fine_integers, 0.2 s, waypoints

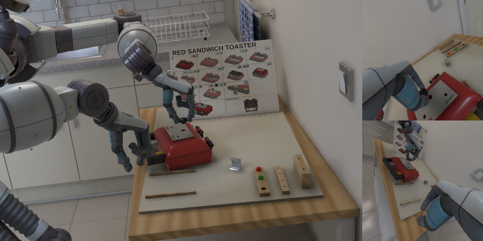R 518 -330 178, 0 0 -100, 74 67 0, 7, tips 22 39 153, 24 78 155, 8 54 93. L 639 67 143, 4 0 -100, -100 -2 -4, 10, tips 21 -37 153, 23 -79 155, 9 -55 79. Base. Camera 729 -1575 754, -5 93 -35, 99 2 -11
51778,-33006,17805,-12758,-28683,44,656,2169,3903,15309,2352,7781,15455,825,5418,9299,63922,6671,14316,-22209,21816,-425,957,2139,-3700,15324,2325,-7890,15485,889,-5503,7902,0,0,0

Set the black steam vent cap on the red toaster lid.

51821,-32969,17827,-12760,-28686,41,695,2165,3915,15308,2342,7779,15451,819,5430,9237,63646,6246,13216,-22098,21991,-357,0,2267,-5051,14993,2532,-6580,15142,889,-5509,7899,-1,1,-1
